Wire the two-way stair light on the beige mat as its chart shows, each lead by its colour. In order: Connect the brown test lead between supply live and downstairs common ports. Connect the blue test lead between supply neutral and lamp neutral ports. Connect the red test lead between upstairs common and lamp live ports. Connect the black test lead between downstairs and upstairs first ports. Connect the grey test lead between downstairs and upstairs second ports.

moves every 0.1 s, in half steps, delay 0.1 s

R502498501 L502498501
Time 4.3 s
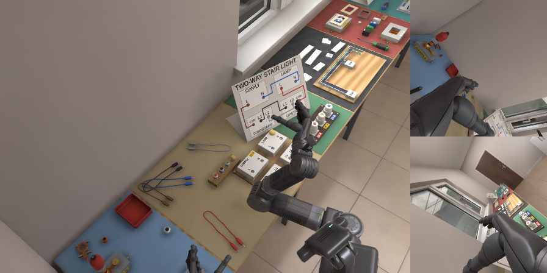C551 R566726459442489581581502558096t515488623i521606624m504606625r487607622l472604602e547804417 L495766347532483593591479465096t515512623i521394624m504394625r487393622l472396602e506839259

Lm500502500
Li498500500m500519499r500511501l500502501
Li496500500m500544485r500542494l502524507
Li495500500m502556462r502564467l506554496
Li496500500m502543456r503553448l507562468
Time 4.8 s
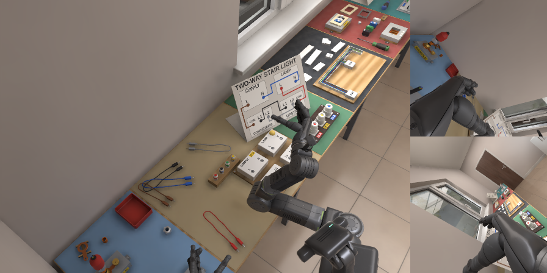C551 R565726459442489581581502558096t515488623i521606624m504606625r487607622l472604602e547804417 L495766347532483593591479465087t515512623i518395624m504426619r487420621l473409608e506839259

Lm502520467r502526452l504540454
Ll502514464
Lm500502493r500500492
Lm500500495r500499497l501500497
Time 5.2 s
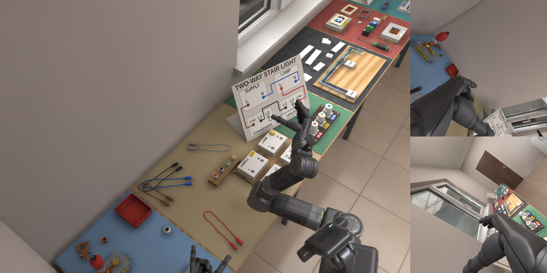C551 R565726459442489581581502558096t515488623i521606624m504606625r487607622l472604602e547804417 L495766347532483593591479465071t515512623i515395624m506457578r490461568l478462565e506839259

Rm500498500 Ll501500498
Ri498500500m500481499r500489501l500498501 Ll501500498
Ri496500500m500456485r500458494l502476507
Ri495500500m502444462r502436467l506446496 Ll500500498
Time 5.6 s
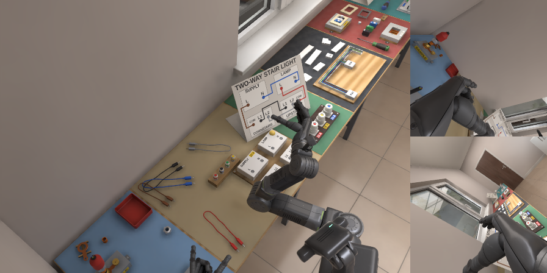C551 R565726459442489581581502558096t515488623i520606624m504595625r487601622l472603603e547804417 L495766347532483593591479465071t515512623i515395624m506457574r490460566l479462562e506839259

Ri496500500m502457456r503447447l507438468
Rm502480467r502475452l504460454
Rl502486464 Ll500499499
Rm500498493
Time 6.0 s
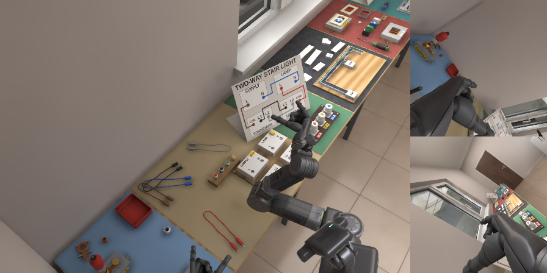C551 R565726459442489581581502558072t515488623i516605624m506544580r490540571l478538570e547804417 L495766347532483593591479465071t515512623i515395624m506457574r490460566l479462561e506839259

Rm500500495r500500498l501500497
R504494499r500500499l501500498 L504492499
R507486498l501500498e496490480 L507482498e505486497
R509472497e496480463 L507470498501500502500e512474495
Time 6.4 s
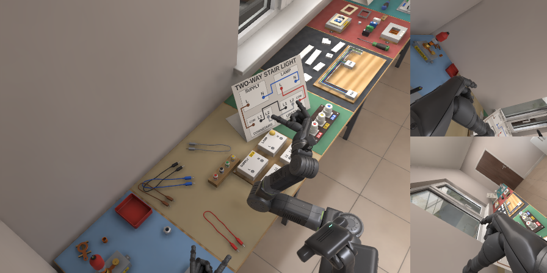C551 R566726459442489581581502558072t515488623i515605624m506543574r490540567l479538563e547804417 L495765347532483593591479465071t515512623i515395624m506457574r490460566l478461560e506839259

R512460495501500502500l500500498e500470456 L507460496e519462493
R509452497e506464460 L507452498e520454496
R506446500e509456463 L504444499e518444497
R504442501l500501499e510450465 L504440501e515440498
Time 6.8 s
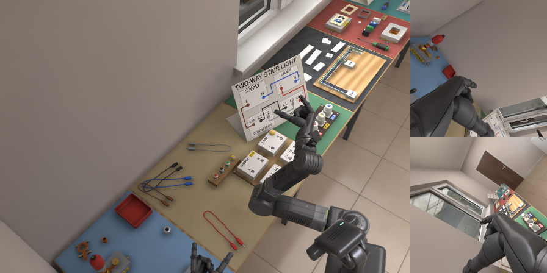C551 R567717458442488581581502558072t515488623i515605624m506544574r490540566l479538561e547798410 L496757347533483593591480464071t515512623i515395624m506457574r490460566l478461560e509832258

R502446501e511456470 L502446501e515446498
R500452500e512460474 L502452501e517450499
R502458501e513466479 L502458501e520454497
R502456501e513464479 L502454501e518454497
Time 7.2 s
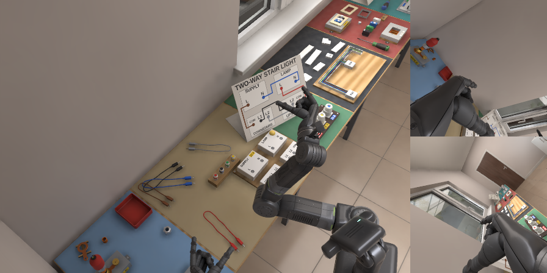C551 R567707458442488581581502558072t515488623i515605624m506544574r490540566l478539560e549788404 L497746347533483593591480464071t515512623i515395624m506457574r490460566l478461560e512821257

R502454501e513460479 L502452501e517452499
R502454501e512460481 L502452501e517452499
R502454501e512460481 L501454502e515452498
R501456502e511460483 L501456502e515452498
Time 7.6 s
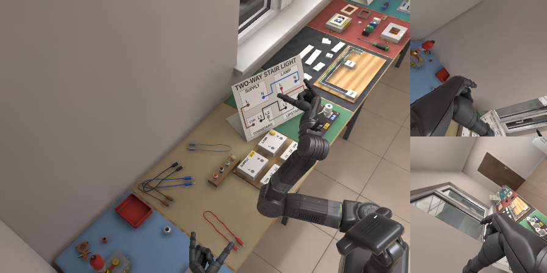C551 R567699458442488581581502558072t515488623i515605624m506544574r490540566l478539560e551780400 L496738347533483593591480464071t515512623i515395624m506457574r490460566l478461560e515811257

R499454502e511458483 L502454501e513452498
R501456502e511460484 L500456500e513454498
R502454501e511458484 L500454500e511452499
R502458501e509460484 L502458501e513456500
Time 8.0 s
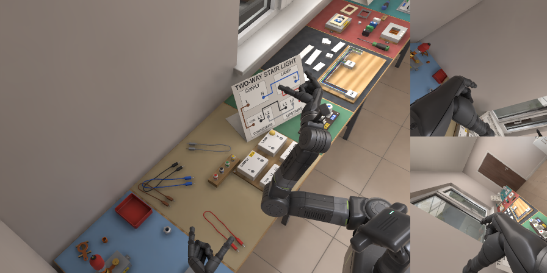C551 R567690458443488581581502558072t515488623i515605624m506543574r490540566l478539560e554772397 L496729347533483593591480464071t515512623i515395624m506457574r490460566l478461560e518802256

R500458500e509460484 L502456501e511454499
R499458502e508460486 L501458502e510456501
R499456502e508456488 L499454502e508454500
R501456502e506456485 L501456502e508454500
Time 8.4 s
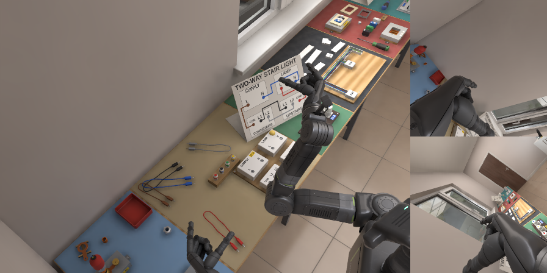C551 R566682458442488581581502558072t515488623i515605624m506544574r490540566l478539560e555764394 L496721347533483593591480464071t515512623i515395624m506457574r490460566l478461560e520793256

R502456501e506456485 L502456501e508454500
R502456501e506456485 L502458501498500499500e508456502
R499460502499500498500e505458485 L502460501e508456500
R499466502e505464483 L501466502e511462499
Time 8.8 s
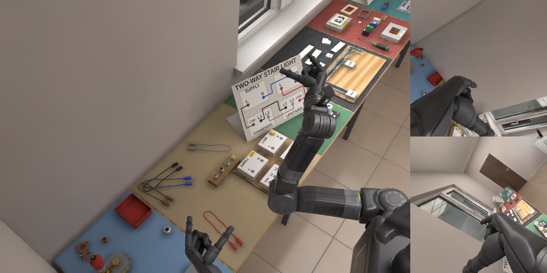C551 R566673459442488581581502558072t515488623i515605624m506544574r490540566l478539560e557756391 L496713347533483593591480464071t515512623i515395624m506457574r490460566l478461560e521785256

R501476502e503474484 L501474502e509472498
R502488501e500486485 L500486500501500498500
hold
hold
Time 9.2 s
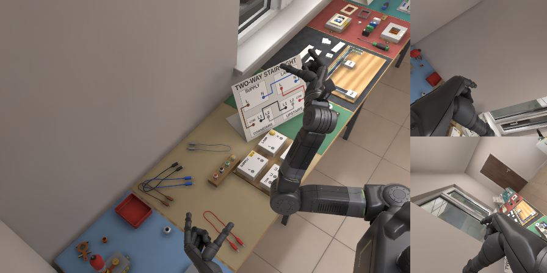C551 R565670459442489581581502558072t515488623i515605624m506543574r490540566l478539560e557750388 L495709347533483593591479464071t515512623i515395624m506457574r490460566l478461560e523779256

hold
hold
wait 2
R500496500502498499500 L504498501
R491492495507496492500e502508507
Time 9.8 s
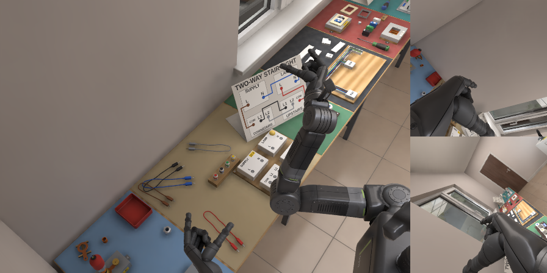C551 R565670459442489581581502558072t515488623i515605624m506544574r490540566l478539560e557750388 L495709347533483593591479464071t515512623i515395624m506457574r490460566l478461560e523779256

R478488491511492483500e506514523
R463484485518490474500e509522532
R448486478523486465500e511530539
R430488469530482455500e516538544
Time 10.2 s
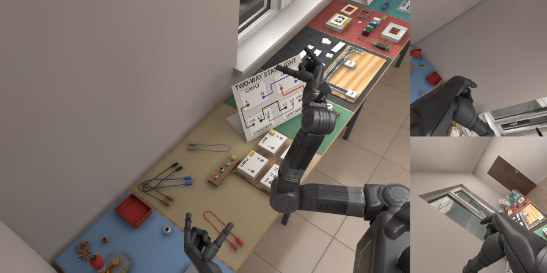C551 R561668457438490578578490561072t515488623i515605624m506543574r490540566l478539560e558753391 L495709347533483593591479464071t515512623i515395624m506457574r490460566l478461560e523779256

R414496458535480444500e521544554
R397508446543478433500e528550560
R381532438547476424500e536554563
R369558430552474415500e543558565
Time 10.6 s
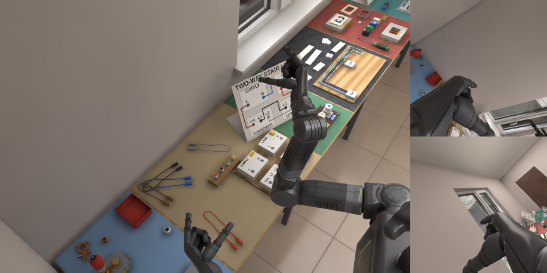C551 R544668449427498568559450563072t515488623i515605624m506543574r490540566l478539560e562761401 L495709347533483593591479464071t515512623i515395624m506457574r490460566l478461560e523779256

R363590422556472408500e551558567
R362626417559470401500e559558570
R371660416559468399500e565556569
R387694418560464397500e571552565
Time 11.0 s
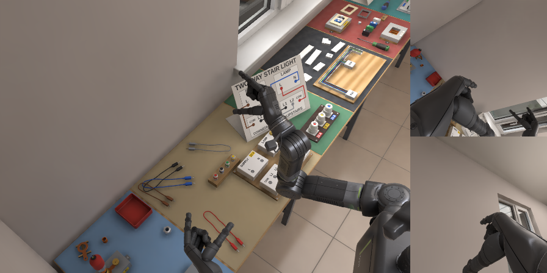C551 R517685434422522558506410542072t515488623i515605624m506543574r490540566l478539560e571772413 L495709347533483593591479464071t515512623i515395624m506457574r490460566l478461560e523779256

R410722425558462396500e574550561
R439738432555458399500e577542556
R470746441549456404500e576536552
R498740449543456411500e574530547
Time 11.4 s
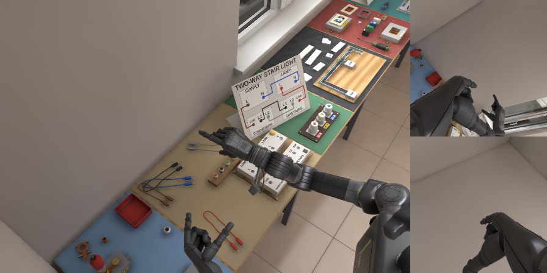C551 R498727419434551555439421500072t515488623i515605624m506543574r490540566l478539560e585781425 L495709347533483593591479464071t515512623i515395624m506457574r490460566l478461560e523779256

R523726459535458417500e568522539
R539702466528460427500e561516533
R550672473521464437500e554510529
R552642478515470448500
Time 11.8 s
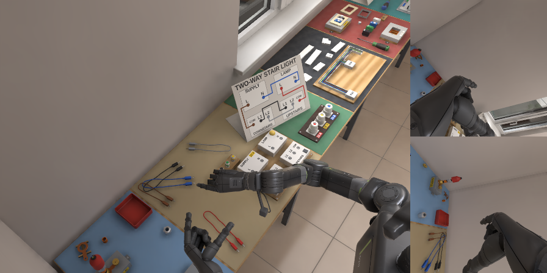C551 R501772411453569555412469464072t515488623i515605624m506543574r490540566l478539560e598786433 L495709347533483593591479464071t515512623i515395624m506457574r490460566l478461560e523779256

R548604485509476461500
R534568489505484475500
R520536496502492486500
hold
